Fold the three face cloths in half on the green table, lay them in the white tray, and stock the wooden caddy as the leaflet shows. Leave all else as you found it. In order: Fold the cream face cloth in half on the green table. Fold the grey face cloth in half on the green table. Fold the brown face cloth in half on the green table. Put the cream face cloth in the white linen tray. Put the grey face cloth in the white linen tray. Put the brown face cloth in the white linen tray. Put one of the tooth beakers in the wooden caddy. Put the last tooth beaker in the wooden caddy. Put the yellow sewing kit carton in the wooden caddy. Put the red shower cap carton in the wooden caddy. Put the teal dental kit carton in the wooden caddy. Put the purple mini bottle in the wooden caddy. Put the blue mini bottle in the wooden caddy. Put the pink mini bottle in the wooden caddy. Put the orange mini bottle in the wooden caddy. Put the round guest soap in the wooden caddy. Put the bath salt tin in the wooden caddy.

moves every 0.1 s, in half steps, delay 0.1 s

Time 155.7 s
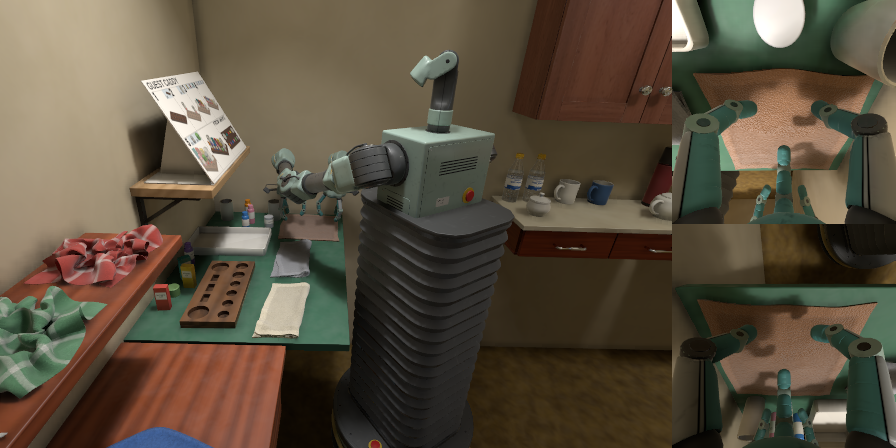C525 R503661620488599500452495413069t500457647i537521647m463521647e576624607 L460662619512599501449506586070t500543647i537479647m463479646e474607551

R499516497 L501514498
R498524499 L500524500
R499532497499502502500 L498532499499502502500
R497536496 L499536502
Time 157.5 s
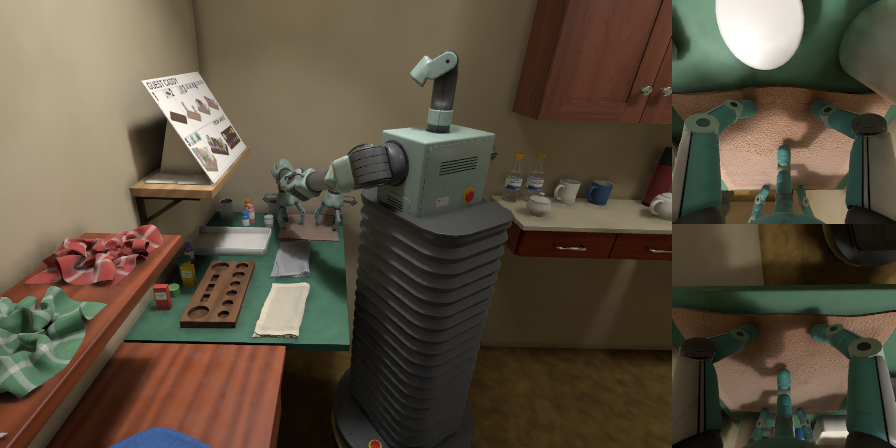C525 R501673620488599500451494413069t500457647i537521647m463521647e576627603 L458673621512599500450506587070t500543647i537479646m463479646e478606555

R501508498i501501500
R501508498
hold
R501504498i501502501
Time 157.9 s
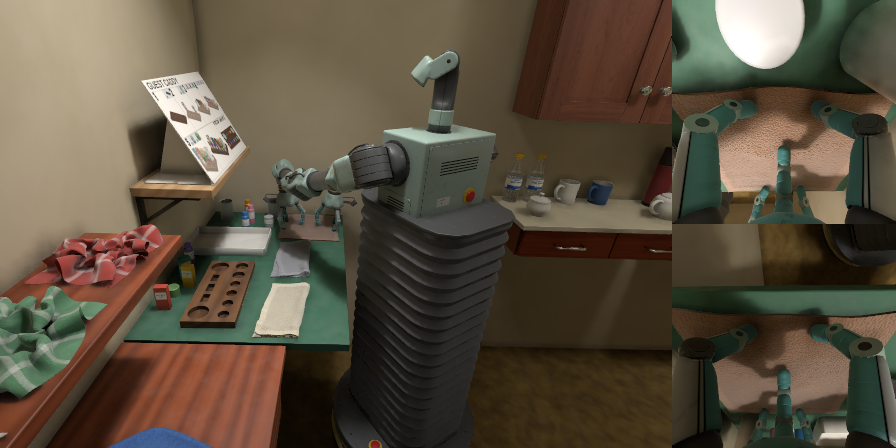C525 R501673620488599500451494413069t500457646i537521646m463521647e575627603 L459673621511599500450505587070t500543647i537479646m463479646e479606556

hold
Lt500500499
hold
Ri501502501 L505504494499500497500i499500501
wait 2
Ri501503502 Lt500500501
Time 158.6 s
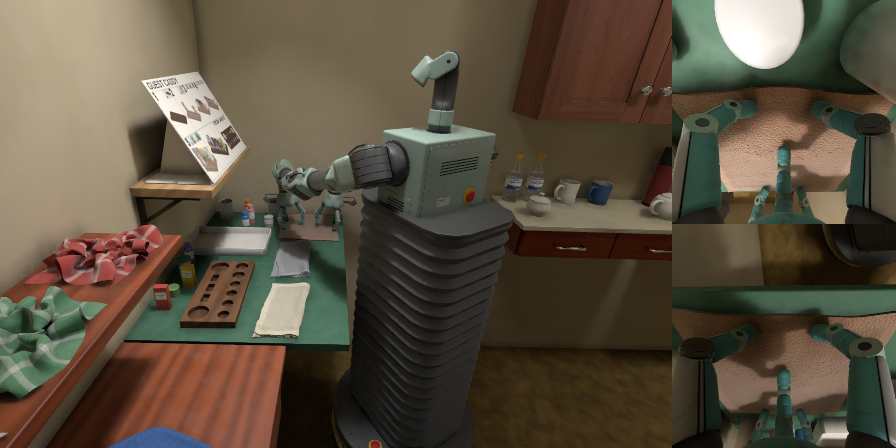C525 R501673620488599500451494413069t500457646i537521646m463521647e575627603 L459673621511599500450506587070t500543646i537479646m463479646e479605556

hold
R504506497t500502500i498500500m502498499 Lt500499501i498501501m502501500
R504506497t500506500i493497499m507496499 L504506496t500494499i491505498m509505498
Rt500509498i489494497m511493497 Lt500489498i485508497m514508497
R504504497i489494498m510494498 Lt500488498i485509497m513508497
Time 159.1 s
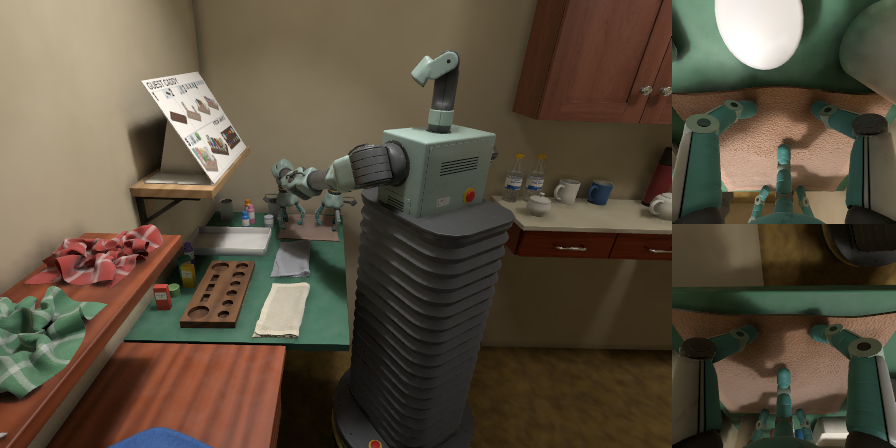C525 R501673620488599500451494413062t500459646i535520646m469518646e575627603 L458673621511599500450506586060t500540646i533480646m470483645e479605556

Rt500512498i486492497m511494497 L505506494t500487497i485509496m511507497
Rt500509499i492495499m505497499 Lt500491499i493505499m505503500
R503504495t500507500i497498500m501500501 L505504489t500494500i498502501m501500501
L505504489t500497501i502499502m498498502
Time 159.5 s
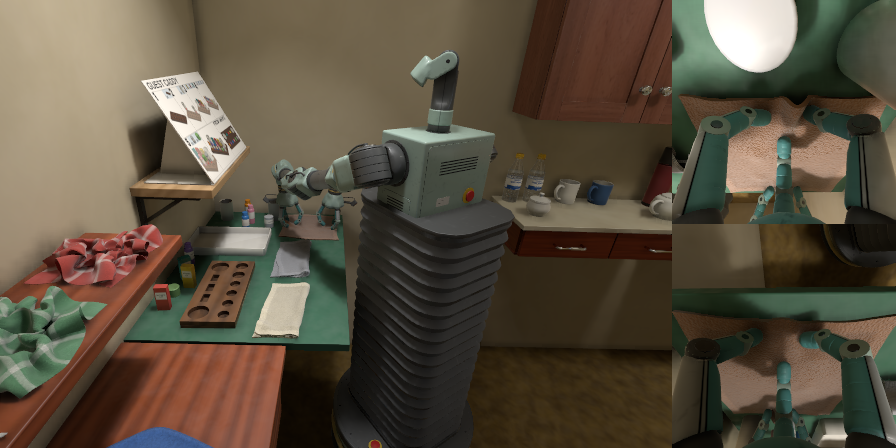C525 R502674621488599500451495413043t500465645i524514644m477513643e576628603 L458674622511599500450505587038t500533645i521487643m479488643e479605556

Rt500504500i502501501m498502502
Rt500503500i503501501m498501501 L505506489i503498501m497499501
Rm498501501 Lt500498500i504498501m498499501
R503506495t500501501i505502502m496502501 Lt500500501i506497502m495498501
Rt500499501i507504502m494503501 Lt500504501i509496502m493496501
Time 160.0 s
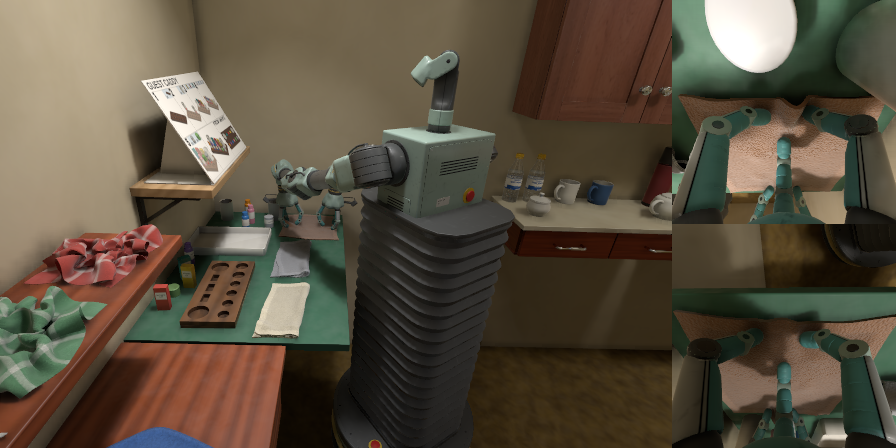C525 R502674621488599501451495413046t500465646i524514645m475515646e576628603 L458674622511599501450505587041t500532646i522487644m476487645e479605556

Rt500498501i507504502m494503501 Lt500505501i509495502m492495501
Ri508504501 Lt500505501i510495502
Rt500498500i508504501 L504508488t500505501i510494502
Ri508505502m499501500 Lt500506501i511494502
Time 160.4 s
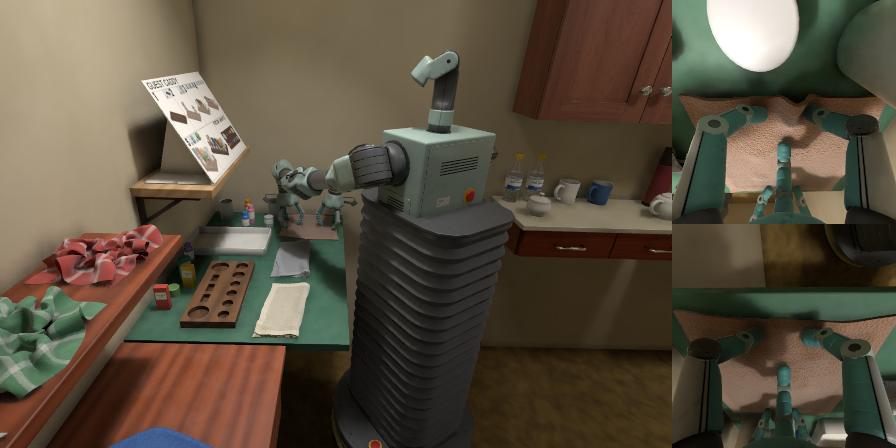C525 R501673621488599501451495413054t500464646i528516645m469518647e576628603 L458674621511599501450505587051t500534646i526485645m469482646e479605556

Ri508505502 Li511493502
Rt500501500i501501501m503498499 L504506488t500505502i510494503m501501500
R504506496t500505499i495497499m508496498 L503506490i510494503
Rt500508499i491495498m512493497 Lt500501501i502499502m503502500
Rm509495498 Lt500496499i495503499m507504498
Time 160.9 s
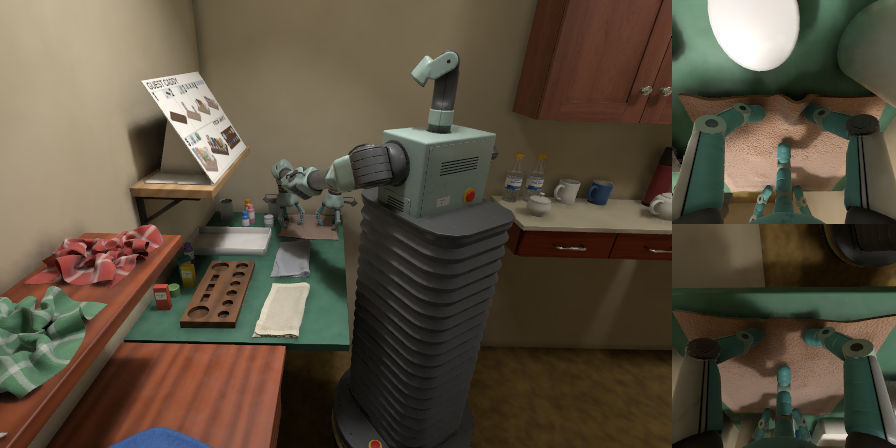C525 R502674621488599501451495413050t500464646i528517645m473516646e576628603 L458673621511599500450505587052t500534646i528484645m469482646e479605557

Rt500511498i488493497m510494497 Lt500493498i491505498m510506497
Ri493496498m505497498 Lt500492498i489507497m510506497
R502506492i495497499m504498499 L503506490t500488497i485510495m512507496
Rt500507499i500499501m500500501 Lt500488497i486509495m511506496
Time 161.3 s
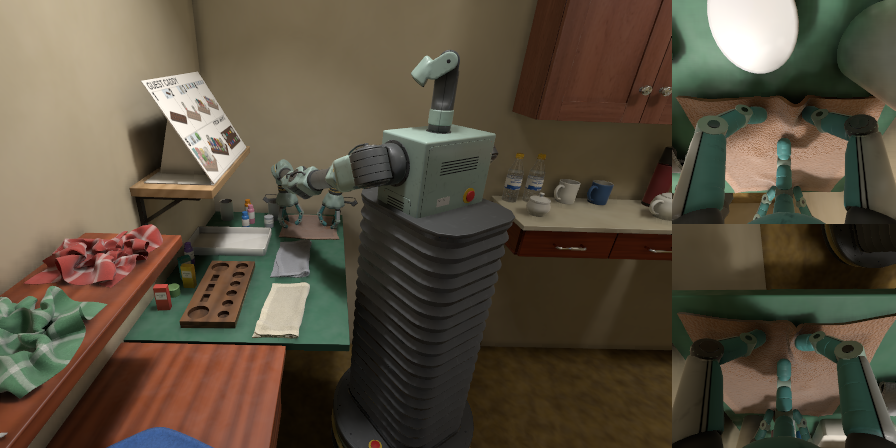C525 R502674621488599501451495413031t500469645i517511643m483510643e576628603 L458674621511599500450505587037t500530645i522487644m479488644e479605557

R503504490t500507499i500499501m501500501 L502506487t500487497i489507496m510505497
Lt500492499i495503500m504502500
R503506490m500500501 L502504487t500497501i501500502m499499502
Rt500505500i502501501m498501501 L504504488t500500502i504498503m496498503
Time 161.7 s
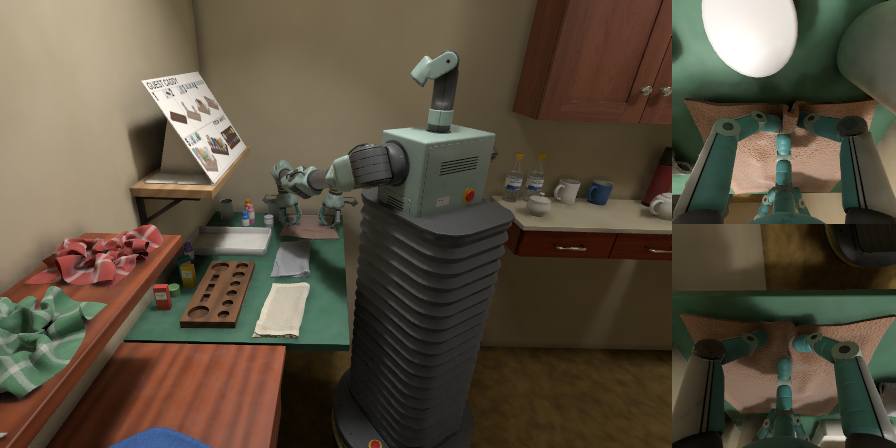C525 R502674621488599501451495413030t500470645i517510644m483510644e576628603 L458674622512599500450506587015t500520643i510494640m488493641e479604557

Rt500503500i503502501m497501501 Li504498503m496498503
Ri504502502m496502501 L505508487t500501502i504498503m496498503
Rt500505499i501500501m499500500 Li504498502
R504506491t500506499i499499500m502499500 L503508486t500504501i506496502m496498501
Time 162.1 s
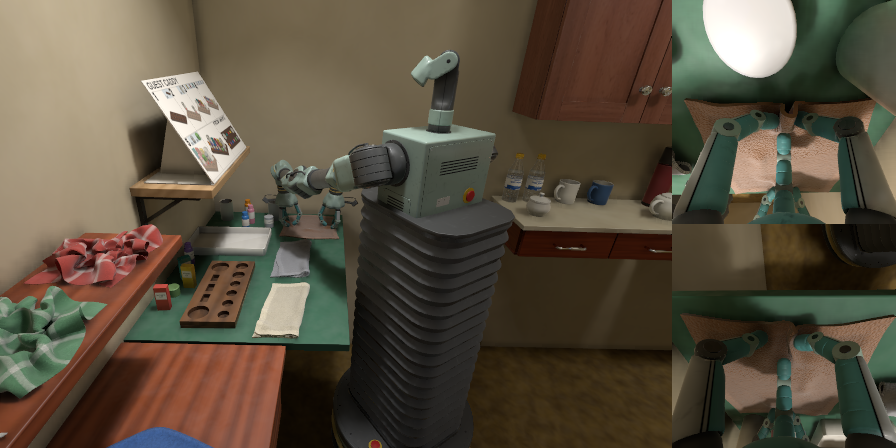C525 R502674621488599501451495413033t500470646i519511645m480511645e576628603 L458674622512599501450505587020t500520644i513493644m484491645e479604557

Rt500507499i498498499m504498499 Lt500507502i509495503m494497501
Rm503498499 Lt500508502i510494503m494496501
R502508492t500505499i499499500m501499500 Lt500509503i511494503m494496501
Ri501500501m499501501 L502506487t500510503i512493503m495497501
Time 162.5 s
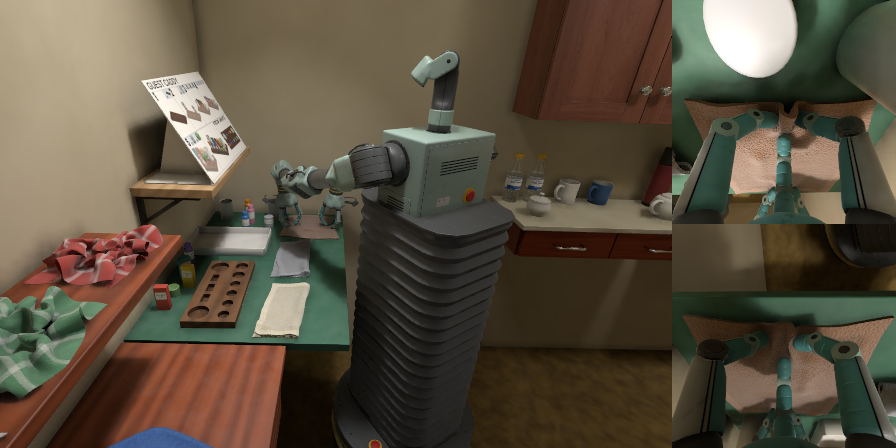C525 R503674621488599501451495413028t500473646i517510644m483510644e577628603 L458674621512599501450505587026t500521644i516491644m478488646e479604557

Rt500506499i498499500m502499500 Lt500508504i511493504m498499501
R502506492t500507499i497498499m503498499 Li508495504
Lt500502501i500500501m505503498
L501508489t500498500i494503499m510506497
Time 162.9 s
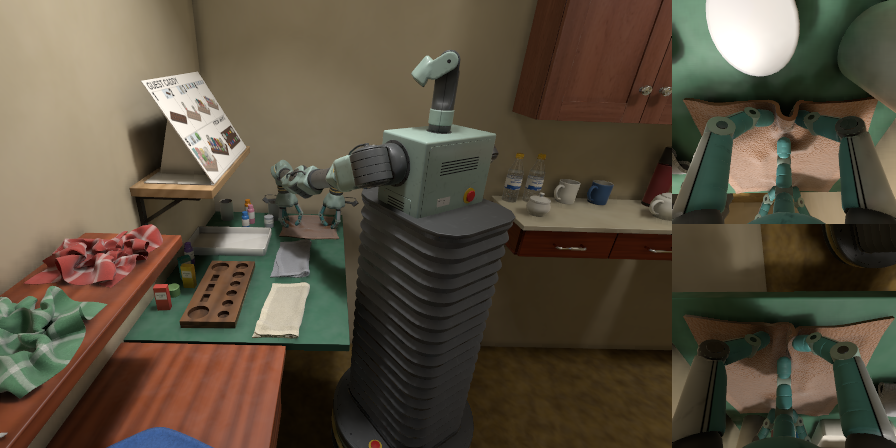C525 R503674621488599501451495413025t500474646i516509644m485509644e577628603 L458674621512599500450505587031t500521645i519489644m476486647e480604557

R502508492t500509497i495497498m504498498 Lt500494498i490506496m514508494
L499506488t500492497i488507495m513507494
R503506490t500512496i492495496m508496496 Lt500488495i484510492m514508493
Rt500514495i490493494m510494495 Lt500489496i490506495m509505496
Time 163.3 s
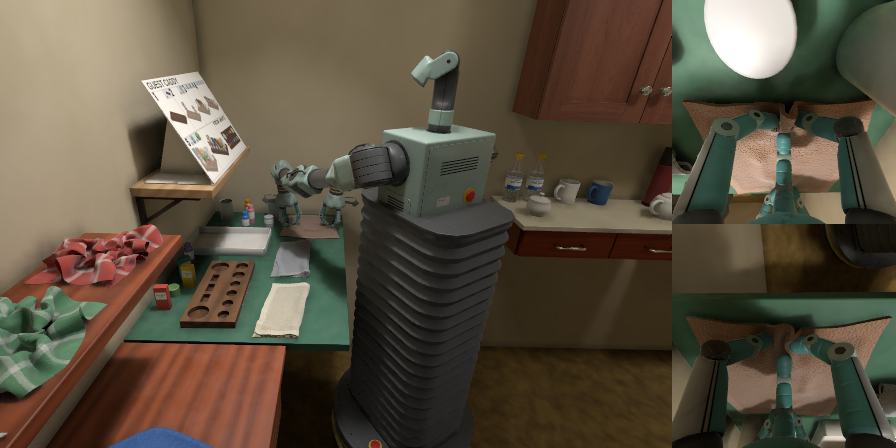C525 R503674621488599501451495413018t500476645i512508643m488507642e577628603 L457674622512599500450505587012t500518643i510494641m489494641e480604557

R503504490t500518492i485490490m515491491 L502504487t500490496i489506494m511505495
R504502493t500515494i487492492 L502504487t500492497i490505495m510504495
R504504496t500512495i489494494m511494494 Lt500493498i491505496m509504496
Rt500509497i492495496m509496496 L502506487t500494499i493504497m507503497
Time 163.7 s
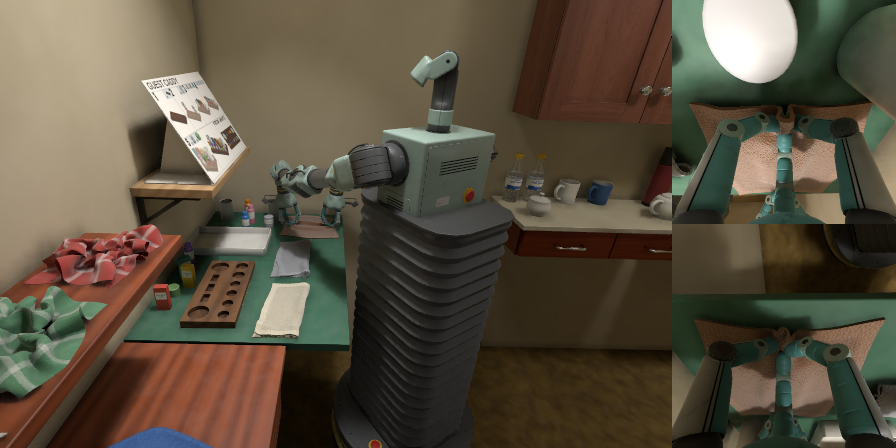C525 R503674621488599500451494413006t500485643i507505641m492504641e577629603 L457675622512599501450506587007t500514642i508495641m490495641e480604558

Rt500507498i494496497m507497497 Lt500495499i494503498m506502498
R503506495t500505498i496497498m505498498 Lt500497500i496503499m505501499
Rt500504499i498498499m503499499 Lt500499500i498502500m502500500
Rt500502500i500499501m500500501 Lt500501501i500500501m500499501
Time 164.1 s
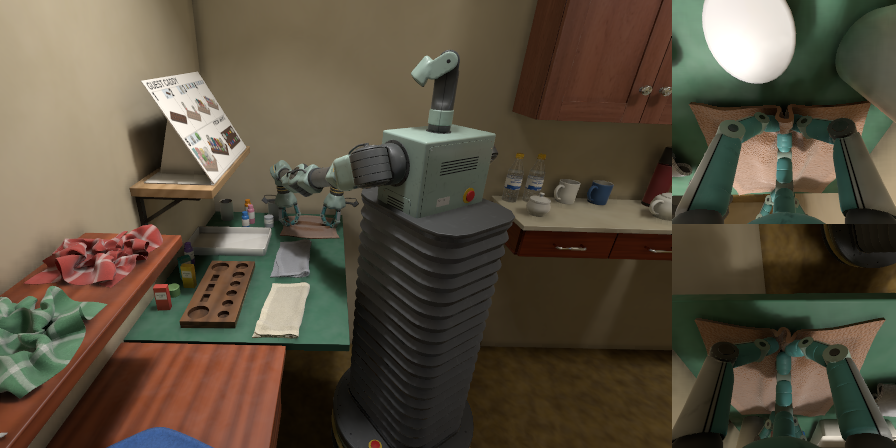C525 R503674621487599500451494413007t500485644i508506642m492505642e577629603 L457674622512599501450505587007t500513643i508495642m489495643e480603558

R503508495t500504499i497497499m504498499 Lt500499500i498502499m503500499
Rt500505498i496496498
R504508496t500509496i491493494m510494494 L500508487t500495499i494504497m507503497
Rt500511495i489492493m511493493 Lt500490496i488508493m513506493
Rt500516492i483489488m517490488 Lt500485492i482511487m519510487
R507506495t500518491i481488486m519489486 L499508484t500484491i480512486m521511486
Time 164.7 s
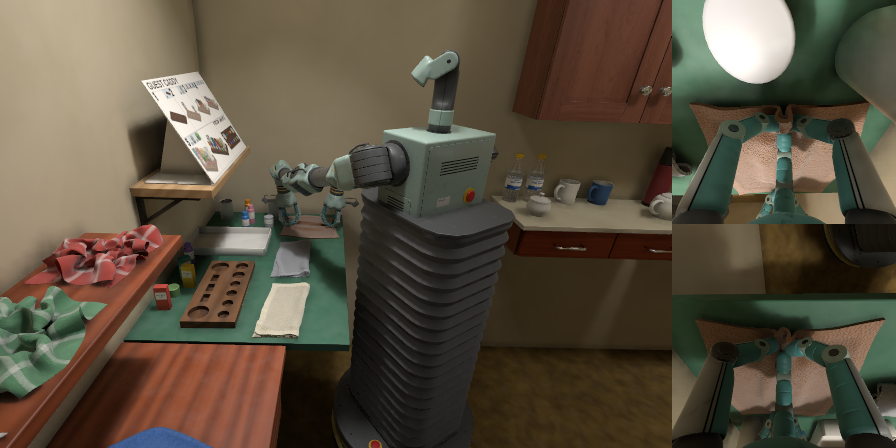C525 R503674621487599501451494413006t500485644i507505642m492504643e578629603 L457674622512599501450505587007t500512644i508494643m489494643e480602559

Rt500518490m520489485 Lt500484491i480513485m521511485
R507508495 Lt500484491
L499506484
R507508495i481487485 Li480513485
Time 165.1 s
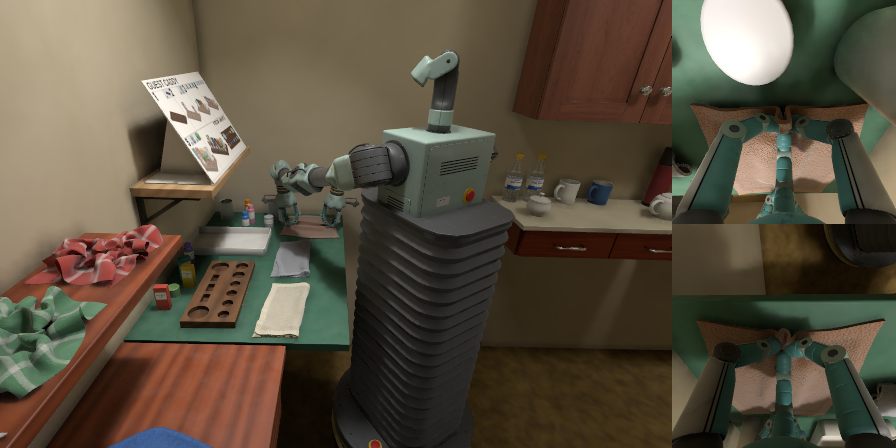C525 R503674621487599500451494413005t500487644i506506642m492504643e578629603 L457675622512599501450505587005t500511643i508494643m490495643e480602559

L496508485
hold
R509508496
L497506483m521512485
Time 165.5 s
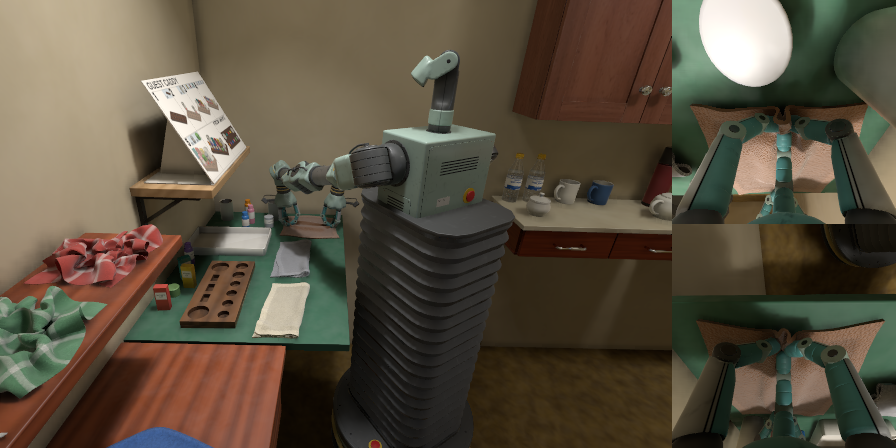C525 R503674621487599500451494413004t500487644i506505642m492504643e578629603 L457675622512599501451506587005t500511643i508494643m490494643e481601560

R507510495
hold
hold
hold
R506500496499502497500 L499496484499498502500
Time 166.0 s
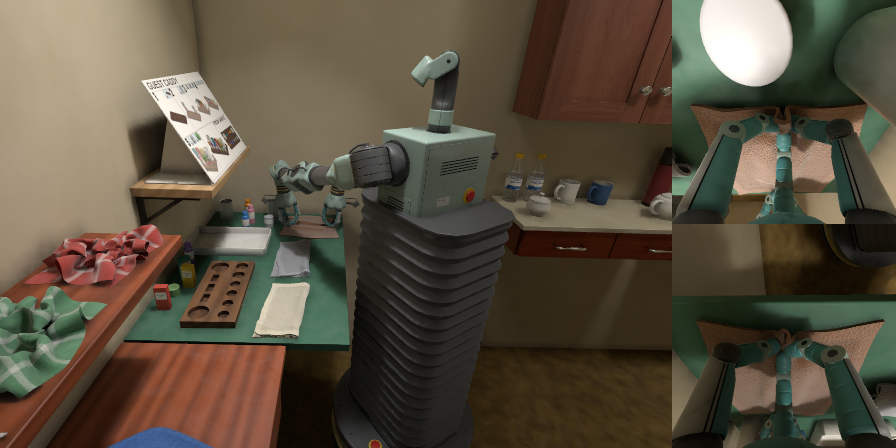C525 R503674621487599500451494413004t500487644i506505642m492504643e578629603 L457675622512599501451506587005t500511643i508494643m490495643e481601560

R503488499500500496500 L503484481
R500468500504500493500 L505464480502496505500
R496448503506500492500 L509444482504496506500t500484491
R495434502512500495500t500517491 L510432485510496507500
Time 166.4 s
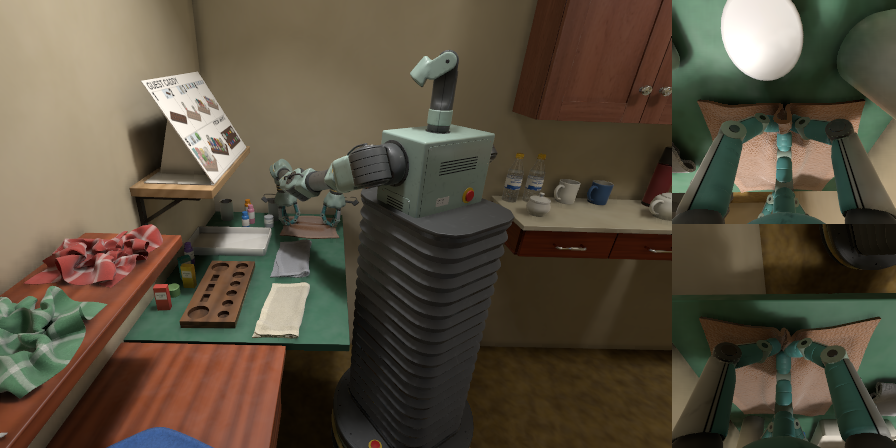C525 R503672621489599501451496413004t500487643i506505642m492504643e577628604 L457672621511599501449505586005t500511643i508494643m490495643e478606555

R497430501516500495500 L510428489515498505500
R500430500521500495500 L508428493522498505500
R500430500525500495500t500517490m521488485 L506428496525498504500i479513485
R500430500527502496500 L504430496525498504500
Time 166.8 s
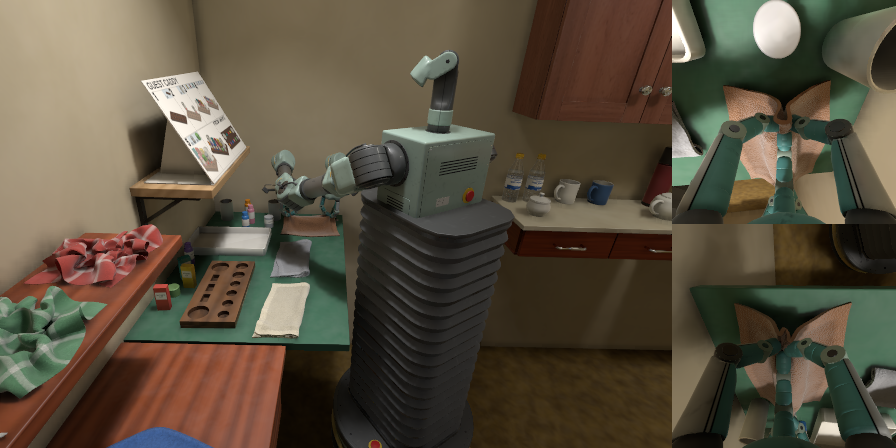C525 R502661622493599511451506413004t500488644i506505642m492504643e574623606 L458660620507599511448494585005t500511643i508495643m490495643e472611546

R501430498526502497500i481487485e487452529 L504430497525498504500
R503430499526502497500e491438540 L504432497525500504500
R504432502527500496500t500518490e493428546 L504434500528500503500t500483490m521511485
R504444506530500497500e490434538 L505444507530500502500
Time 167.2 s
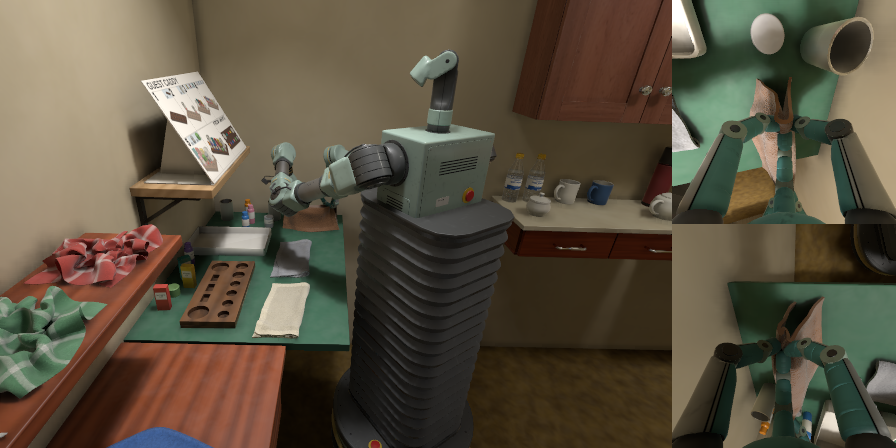C525 R502648622495596528450522416003t500487644i506505642m492503643e572613612 L458648620505596528448479583005t500511644i508495643m490496643e466614538

R504456511533500501500 L502456514534498499500
R504468518537500503500m522489484 L504470520538500497500
R504474524538500505500 L501476525540500496500
R504480527540500505500t500519489 L503480526540500496500
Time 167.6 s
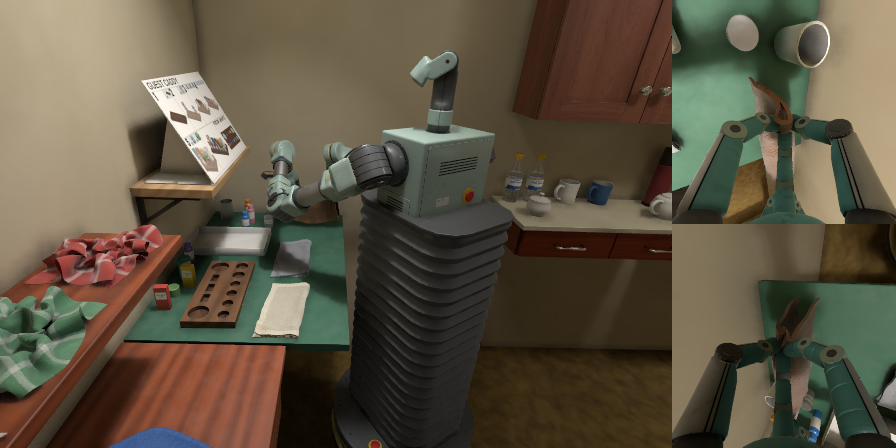C525 R502642626494588547450539422003t500487645i506505642m492503643e571607616 L458642624506588547447463576005t500511644i507495643m490496643e466618532

R504482529542500505500i480488485 L502482528542500497500
R504488529542500505500 L503486530542500497500
R503492530542500505500m522489484 L502492532542500497500
R504496533541500507500 L501496534543500495500
